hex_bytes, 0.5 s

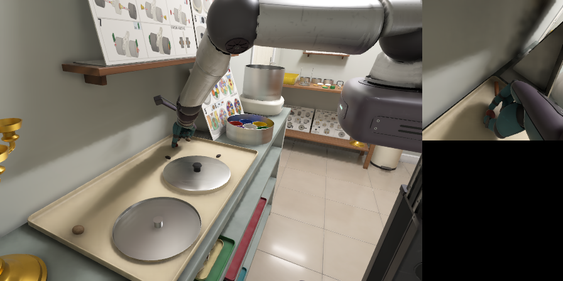R -123 382 840, -31 95 3, 10 0 99, 4, tips 16 33 124, 15 61 125, 6 44 68, -10 41 61, -21 40 55. Base. Camera 400, 2 40 92, 100 -4 0

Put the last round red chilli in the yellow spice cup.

7CC7D67F37FE7A17FBFEA80680D7FD8057EA7FB8008008008017FE7F2800800800800800800
